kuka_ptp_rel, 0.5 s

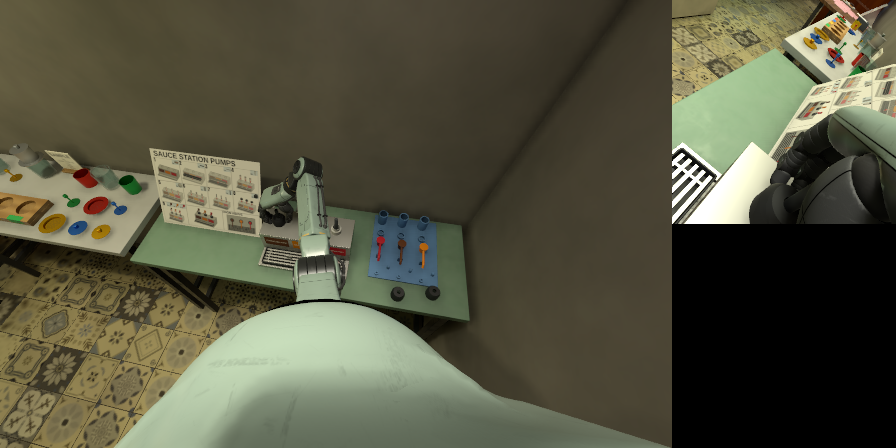R joints 1 34 60 36 -86 -78, 694 113 134, 0 0 -100, 23 97 0, 42, tips 19 25 149, 31 86 150, 8 86 150, -14 48 80. Torso joints 737. Base. Head -8 56. Camera 101 -10 945, 55 -8 -83, -14 -99 0

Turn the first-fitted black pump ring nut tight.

PTP_REL {A1 -1.19, A2 -7.83, A3 13.18, A4 -5.90, A5 8.15, A6 21.52}
GRIP(24.4)
SET_thumb({thumb_x 1.8, thumb_y 18.3, thumb_z -4.9})
SET_index({index_x -1.1, index_y -7.6, index_z -1.8})
SET_middle({middle_x -0.6, middle_y -7.0, middle_z -2.7})
SET_ring({ring_x 0.0, ring_y 0.1, ring_z -6.0})
